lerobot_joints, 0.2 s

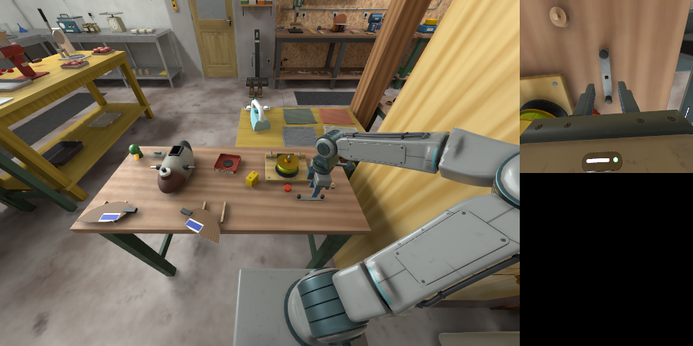R joints 78 42 90 127 -49 63 -50, 434 -55 61, 1 1 -100, -100 1 -1, 36. Torso joints 437. Camera 19 152 601, 68 0 -73, 1 -100 0
{"j1.pos": 77.8, "j2.pos": 42.3, "j3.pos": 90.4, "j4.pos": 126.9, "j5.pos": -49.0, "j6.pos": 62.8, "j7.pos": -49.9, "grip.pos": 33, "t1.pos": 437.1}

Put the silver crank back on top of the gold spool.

{"j1.pos": 76.9, "j2.pos": 42.6, "j3.pos": 88.8, "j4.pos": 127.7, "j5.pos": -50.1, "j6.pos": 61.4, "j7.pos": -49.2, "grip.pos": 33, "t1.pos": 437.6}
